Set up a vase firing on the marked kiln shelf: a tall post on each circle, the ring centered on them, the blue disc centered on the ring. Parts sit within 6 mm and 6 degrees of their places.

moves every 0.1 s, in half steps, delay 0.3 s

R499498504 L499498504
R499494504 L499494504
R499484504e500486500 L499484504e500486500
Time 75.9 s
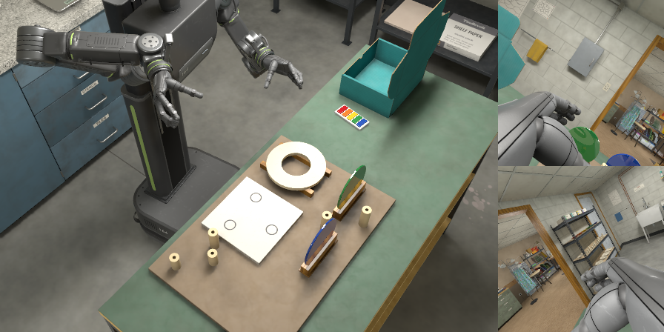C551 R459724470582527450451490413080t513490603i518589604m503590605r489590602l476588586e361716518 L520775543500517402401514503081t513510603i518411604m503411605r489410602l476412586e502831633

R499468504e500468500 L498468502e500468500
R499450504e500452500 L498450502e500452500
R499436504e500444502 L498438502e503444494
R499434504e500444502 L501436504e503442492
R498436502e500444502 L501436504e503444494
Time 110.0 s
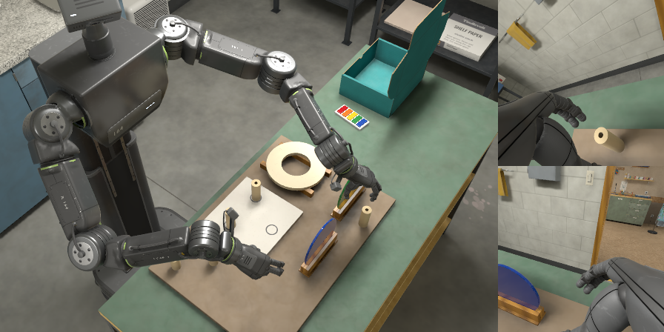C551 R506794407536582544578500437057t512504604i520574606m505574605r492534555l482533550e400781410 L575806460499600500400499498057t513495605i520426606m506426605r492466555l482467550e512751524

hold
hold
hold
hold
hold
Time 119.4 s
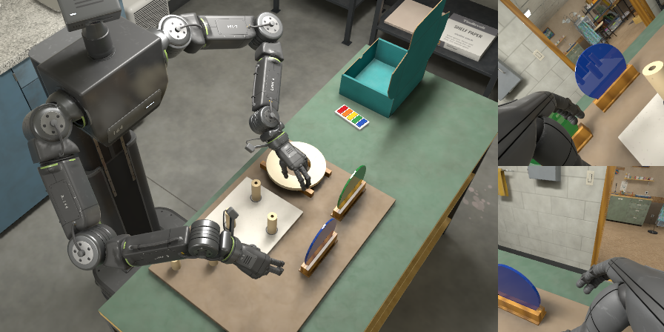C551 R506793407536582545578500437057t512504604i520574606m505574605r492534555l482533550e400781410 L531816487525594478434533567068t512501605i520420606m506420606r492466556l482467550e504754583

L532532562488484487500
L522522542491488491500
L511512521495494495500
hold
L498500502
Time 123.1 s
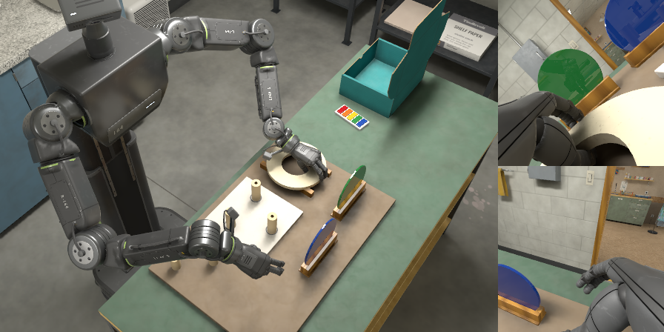C551 R506793407536582544578500437057t512504604i520574606m505574605r492534555l482533550e400781410 L546835501540587472429549551027t513475602i520435605m505436605r492467549l483467544e499763584

L496490501
L496480501500500500500
L494466497
L489452493498502498500
L480438483500506498500
L470432472500512498500
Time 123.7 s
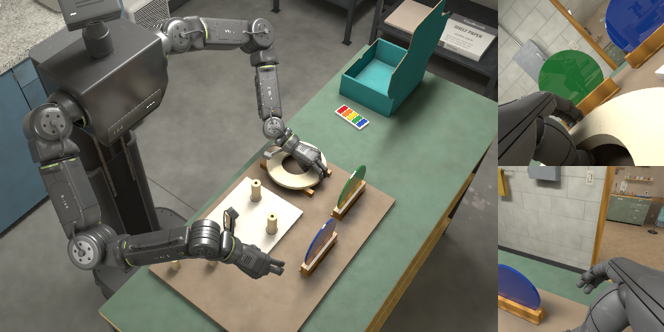C551 R506793407536582544578500437057t512504604i520574606m505574605r492534555l482533550e400781410 L546833501540587471430550551027t513475602i520435605m505436605r491466548l482466543e499762585

L456432455500518500500
L448434444500522502500
L441436435500526502500e515486488
L437440432500526502500e518488482
L432452430502526502500
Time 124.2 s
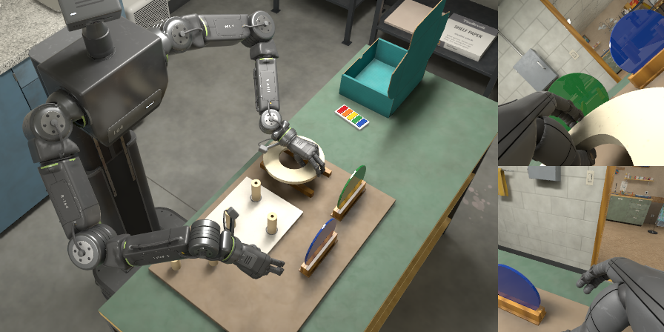C551 R506793407536582544578500437057t512504604i520574606m505574605r492534555l482533550e400781410 L541821495540586467434552555027t513475602i520435605m505436605r491466548l482466543e500757587

L430464430502524502500
L424480429502524502500t501478492m500518493r500499499l500499499
L420492430500522502500
L418502428500520502500
L418508428500520500500e510540440
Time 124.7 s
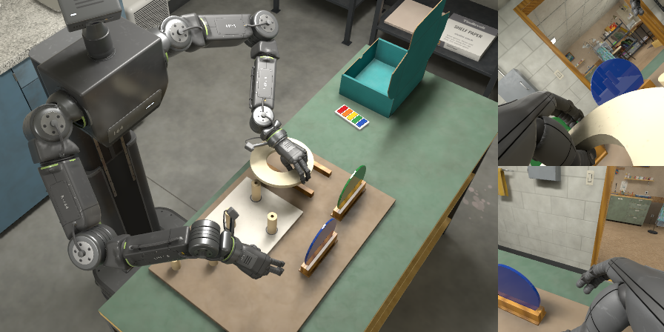C551 R506793407536582544578500437057t512504604i520574606m505574605r492534555l482533550e400781410 L528811480533586461445551566027t513475602i520435605m505436605r491466548l482466543e503757582

L422508426502520500500e512536434
L427504423502524500500e511530430
L439502421502526502500e513522430
L452498424500528502500e513512434
L465500434500526502500t503477492m499517494r500499500
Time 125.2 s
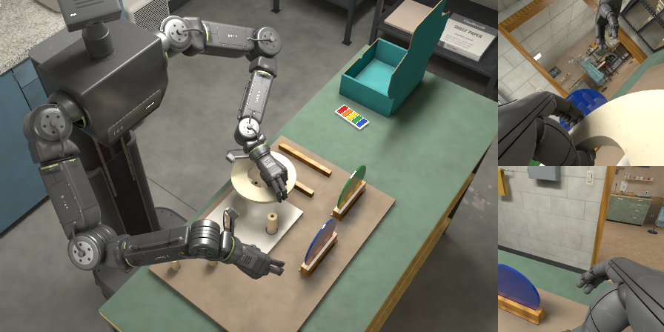C551 R506793407536582544578500437057t512504604i520574606m505574605r492534555l482533550e400781410 L511812464527586456456552574027t512476602i520436605m506436605r491465547l482465542e505766570

L479502448502522502500
L488504467502514502500
L494506485
hold
hold
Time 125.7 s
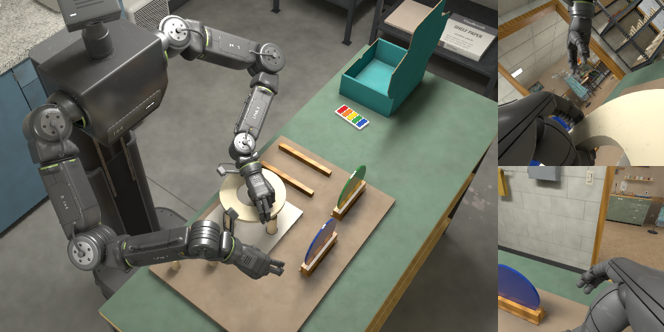C551 R506794407536582544578500437057t512504604i520574606m505574605r492534555l482533550e400781410 L503814449518586452470551580027t512476602i520436605m506436605r492464547l482465542e507768559

hold
hold
hold
hold
L498500502504500499500t503478493i498516496
hold
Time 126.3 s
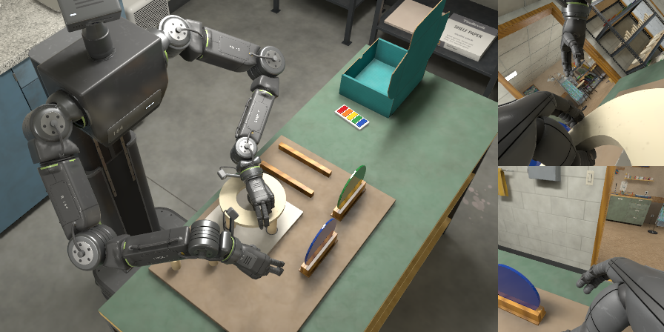C551 R506794407536582544578500437057t512504604i520574606m505574605r492534555l482533550e400781410 L502815448517586451471551581027t512476602i520436605m506436605r492464547l482465542e507769558

hold
L498498502
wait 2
L498500500
L498506500
L498512500
L498514502
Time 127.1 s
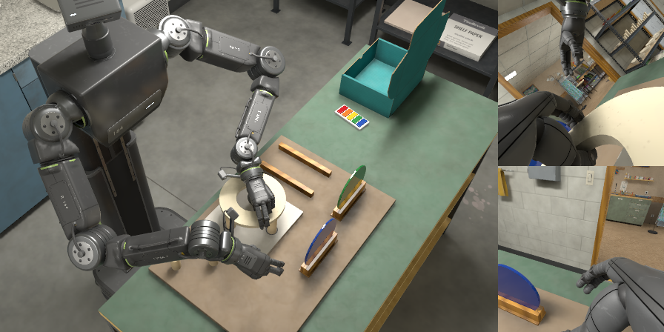C551 R506794407536582544578500437057t512504604i520574606m505574605r492534555l482533550e400781410 L502815448517586452471551581027t513476603i520436605m506437605r492464547l482465542e507769558

L498512502504500499500
L498510502
hold
hold
hold
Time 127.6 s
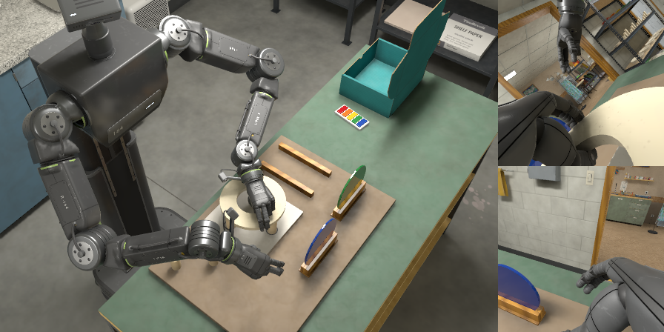C551 R506794407536582544578500437057t512504604i520574606m505574605r492534555l482533550e400781410 L503818448518586453472551581027t513476603i520436605m506437605r492464547l482465542e506771558

Rt501503500i500499500m500497500 L498502500498500500500t501483495i499511498m499513496
Rt501505500i500497500m500495500 Lt500494499i500504500m500505499
Rt500505500 L498502500500500500500t500501500i500499500m500499500
Rt500505500i500497500m500495500 Lt500502500i500499500
Ri500496500 Lt500502500i499499500m500499500
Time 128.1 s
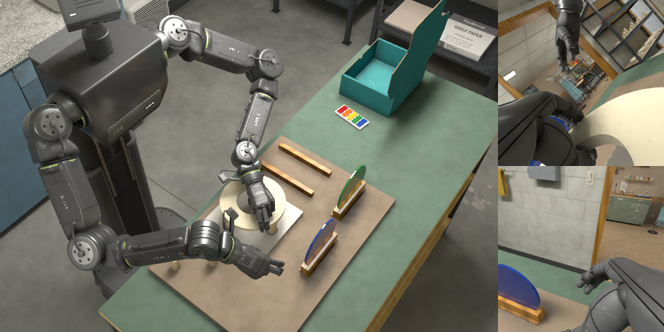C551 R506793407536582544578500437053t513507604i520573606m505571605r492534555l482533550e400781410 L503819448518586452472551581028t513476603i520435605m506437605r492464547l482465542e505771558

L498500502t500502500i500498500m500498500
Ri500500499 Lt500508501i500495500m500494500r500501501l500501501
Rt500506499i500498499m500497499r500500499l501500499 Lt500516502i500490500m500489500r500502503
Rt500501500m501500500r500499500l501500500 L497492504t500516501i500491500r500501505l500501503
Ri500498500r500500501 L495486507t500512501i500495500
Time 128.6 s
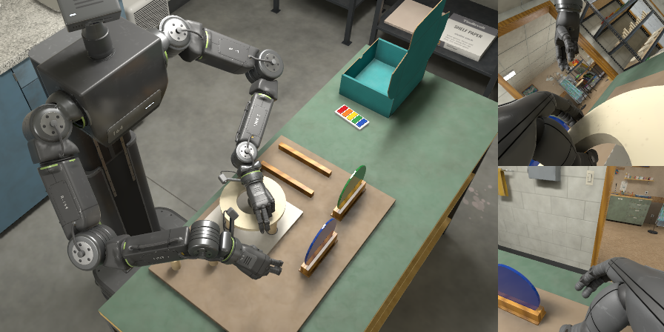C551 R506794407536582545578500437043t513511604i520568605m505567605r492534555l482533550e400781410 L503819448518586453472551582036t513481603i520432605m506433605r492464547l482465543e506771558

Rr500500501 L496474515t500506500r500500502l501501505
L497464523498498502500r500500502
L505452538497492504500l500500502
L515444551495486509500r500500502l500500502e508462547
L529440565494478513500r500500502
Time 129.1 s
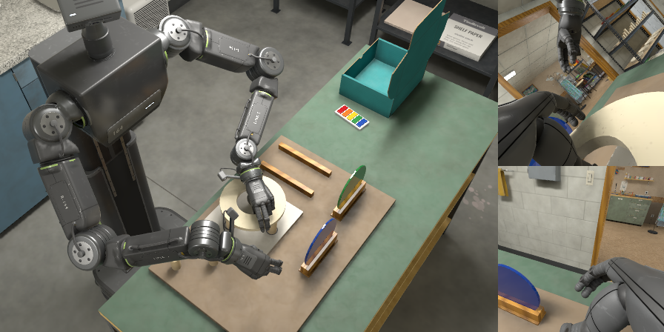C551 R506794407536582545578500437041t513513604i520566605m506567605r492534556l482533550e400781410 L502816450518586453471551581061t513497605i520424605m506424605r492466552l482467548e506769560

L542442573492470517500
L553446580492466519500
L557452581490464519500
L559456583490462519500
L557462583491462521500
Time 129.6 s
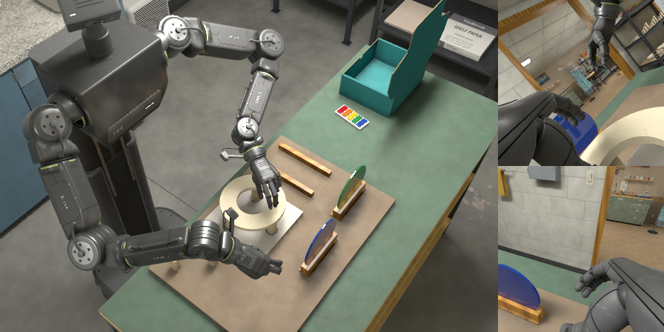C551 R506793407536582545578500437041t513513604i520566605m506567605r492534556l482533550e400781410 L509804463517586451453550573061t513498605i520424605m506424605r492466555l482467550e506761573

R507500505 L557462583491462521500
R518502512 L558464585489462522500
R539504523 L560464585489462522500
R559508533 L560464585491462521500
R582512544 L559464583491462521500
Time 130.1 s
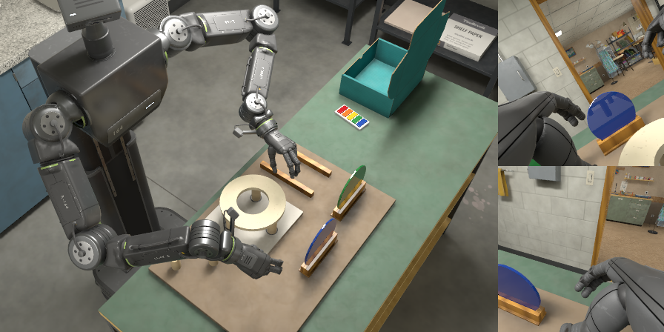C551 R507794408536582545578500437041t513513604i520566605m506567605r492534556l482533550e401781410 L522795481517585450428546552061t513498605i520424605m506424605r492466555l482467550e502750588

R595514550 L559466583491462521500
R593514550 L557470583490462519500
R583510546 L557476583490464519500
R561506534 L552482576490466517500
R539504523 L545486567492470517500
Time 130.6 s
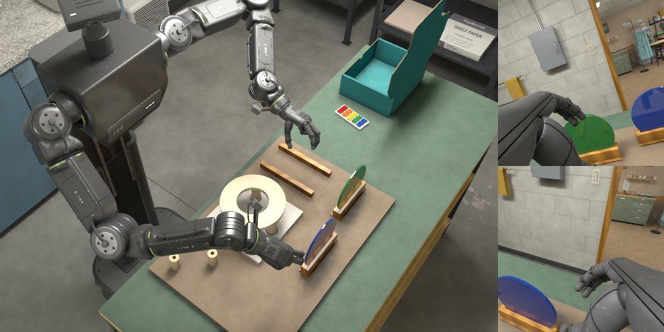C551 R524797416536582545578500437041t513513604i520566605m506567605r492534556l482533550e416778418 L535788499518584448410535527061t513498605i520424605m506424605r492466555l482467550e495737599

R520502512 L533490548494476513500
L521492534497484508500
L510496517
hold
L498498502500498500500
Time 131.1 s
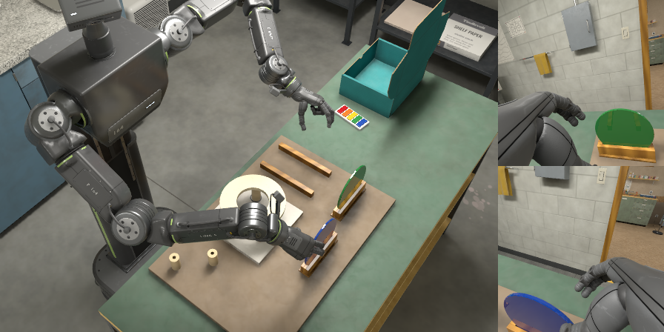C551 R534798421536582545578500437041t513513604i520566605m506567605r492534556l482533550e425775423 L544786512519583447403525505061t513498605i520424605m506424605r492466555l482467550e491730604

hold
hold
hold
R496498499
R496498497 L496498499
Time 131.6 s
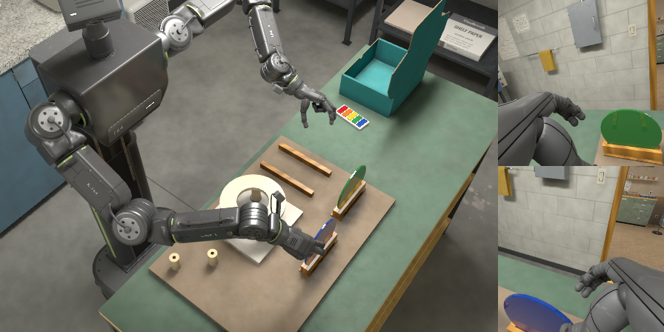C551 R534798421536582544578500437041t513513604i520566605m506567605r492534556l482533550e425775423 L545785513519583447403525504061t513498605i520424605m506424605r492466555l482467550e490730604

R494498497 L496498497
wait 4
R498502502t500505500i500496500m500495500
R503510506
R508520511t500505500i500496500m500495500
R512530517t500504500i500496500m500495500
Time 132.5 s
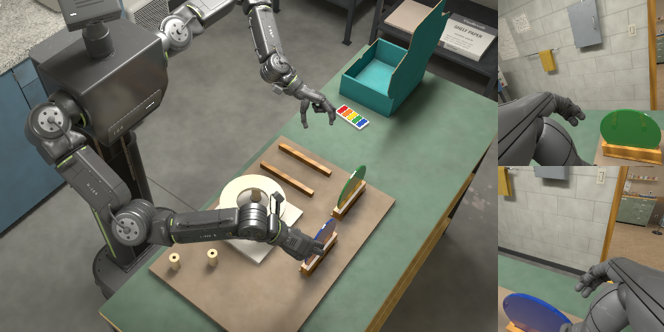C551 R533798421536582544578500437041t513513604i520566605m506566605r492534556l482533550e424775423 L545785513519583447403525504061t513498605i520424605m506424605r492466555l482467550e491730604

R513534521t500504500i500496500m500495500 L496500501
R513536521t500504500i500496500m500495500
R513534521t500504500i500496500m500494500
R511532519500500500500t500504500i500496500m500494500
R508524515t500504500i500496500m500494500e513490510
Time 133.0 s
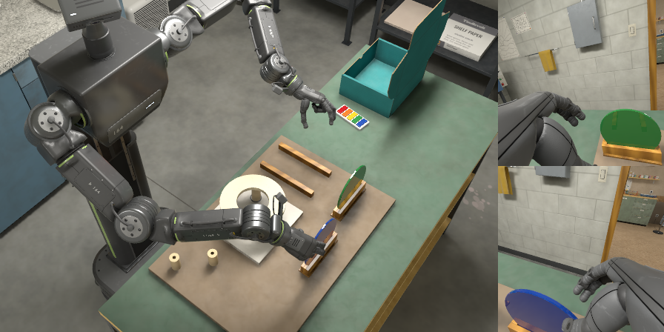C551 R536803424536582545578500437026t513520605i519559605m506558605r492534556l482533550e427775427 L545786513519583447403525504061t513498605i520424605m506424605r492466555l482467550e491730604

R503516510t500504500i500496500m500494500e510490503
R501508504t500504500i500496500m500494500e508490499
Rt500505500i500496500m500494500
Rt500505500i500496501m500494500
Rt500505500i500496500
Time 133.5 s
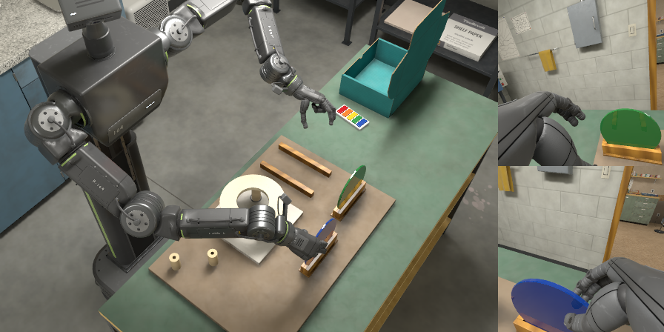C551 R538809427536582545578500437013t513525605i520553605m506549606r492534556l482533550e429775429 L545786513519583447403525504061t513498605i520424605m506424605r492466555l482467550e491730604

Rt499500500i500495500m499499499
Ri500494500
Rt500500499i500495500
Rt501509497i500497498m500496498r500500499
Rt502522492i498493496m499490495r500500498l500500498
